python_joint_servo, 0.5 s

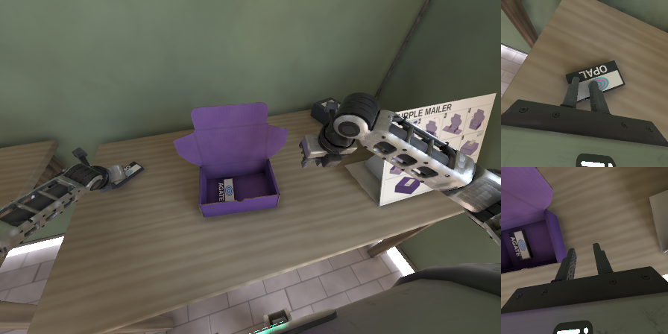R joints 25 56 -28 127 49 -97 51, 408 -278 952, 34 -4 -94, -11 -99 0, 32. L joints 49 38 -66 61 30 -38 51, 640 343 809, 67 13 -73, 19 -98 0, 21. Torso joints 460. Base. Head -15 49. Camera 115 -21 1330, 64 -17 -75, -26 -97 0
right.servo_j([0.445, 0.973, -0.493, 2.208, 0.860, -1.688, 0.886])
right.gripper.move(0.032)
left.servo_j([0.855, 0.668, -1.152, 1.060, 0.527, -0.671, 0.892])
left.gripper.move(0.021)
torso.move(0.460)
base.move(0.000, 0.000, 0.000)
head.move(-0.262, 0.849)

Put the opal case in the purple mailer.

right.servo_j([0.448, 0.971, -0.494, 2.207, 0.860, -1.691, 0.886])
left.servo_j([0.712, 0.773, -1.118, 1.405, 0.349, -0.832, 1.106])
